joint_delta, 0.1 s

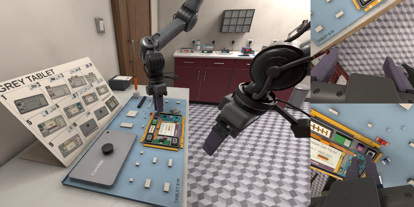R joints 20 21 -64 78 -60 -51 86, 286 -72 60, -9 7 -99, 50 -86 -10, 16. L joints -57 20 -3 122 -24 -46 -12, 109 213 138, 18 -22 -96, -77 -64 0, 94. Torso joints 726. Base. Camera 254 511 395, 7 -88 -47, -100 -8 -1

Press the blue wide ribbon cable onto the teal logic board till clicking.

R528575460543503570336500 L500500500500501500499500 B500500500
